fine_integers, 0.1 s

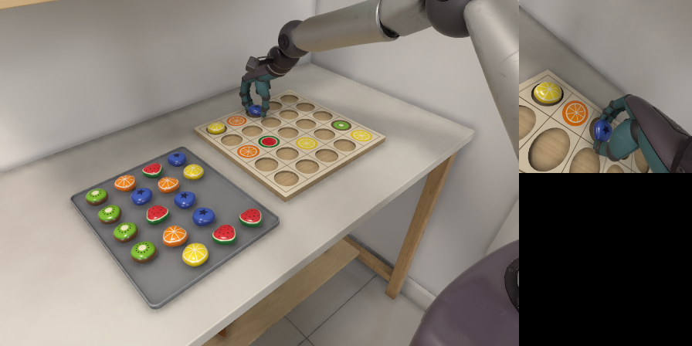R 795 -28 780, 0 0 -100, 98 17 0, 36, tips 15 19 125, 24 69 125, 6 71 125, -10 43 56, -22 42 51. Camera 53 424 1256, 66 -41 -62, -53 -85 0
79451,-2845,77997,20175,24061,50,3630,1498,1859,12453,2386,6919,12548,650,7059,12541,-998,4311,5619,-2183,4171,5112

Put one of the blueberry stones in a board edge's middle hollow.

79450,-2814,78454,20175,24060,57,3543,1497,1806,12452,2389,6975,12544,650,7116,12541,-1013,4302,5587,-2146,4170,5113
